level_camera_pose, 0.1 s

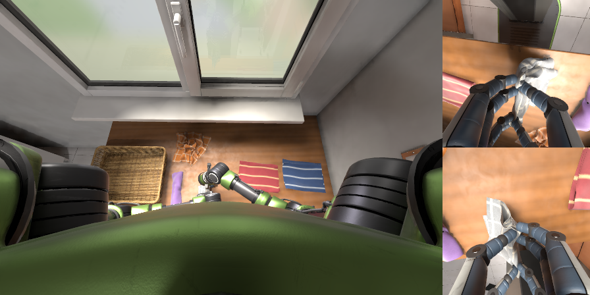R -59 946 146, 10 99 -6, 100 -10 0, 0, tips 0 -8 144, 12 8 145, -12 5 147. L -60 945 49, 19 98 7, -98 19 0, 0, tips 0 12 145, 12 -7 146, -12 -2 147. Base. Head 0 69. Camera 1054, 0 93 36, 100 0 0
R485736286510599494600490500000t500500500i500500500m500500500 L485736262519598507402519500000t500500500i500500500m500500500 B500500500 E500500

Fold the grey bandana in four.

R490741286509599494600491500000t500518490i500488494m500482491 L489741262518598507402518500000t500478489i500515493m500518491
